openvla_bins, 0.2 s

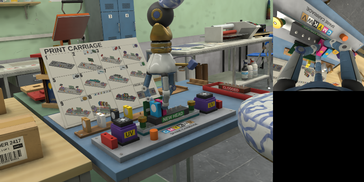R 77 35 789, 4 97 22, -81 17 -56, 21, tips 0 -4 144, 23 13 146, -23 13 146. Base. Camera 304, -8 -97 -24

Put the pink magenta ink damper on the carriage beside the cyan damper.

128 129 128 128 128 128 11 128 128 128 128 128 128 128 128 128 128 128 128
